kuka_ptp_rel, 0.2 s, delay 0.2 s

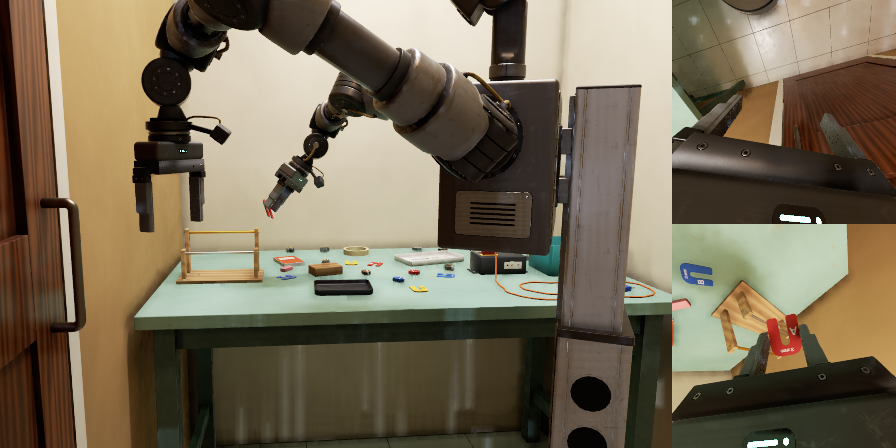R joints 110 -12 120 79 74 -13 -157, 708 -294 234, 51 32 -80, -11 94 31, 42. L joints 133 42 -130 102 -75 28 142, 511 375 293, 0 0 -100, 0 100 0, 110. Torso joints 737. Base. Camera -58 1076 416, 38 -91 -15, -92 -38 0

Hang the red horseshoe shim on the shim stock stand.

R: PTP_REL {A1 -0.03, A2 0.00, A3 0.01, A4 0.50, A5 0.07, A6 -0.52, A7 -0.58}
R: GRIP(35.1)
L: PTP_REL {A1 0.00, A2 -0.05, A3 0.04, A4 -0.01, A5 -0.01, A6 0.02, A7 0.05}
SET_base({forward 18.4, left 0.5, turn_left 3.44})
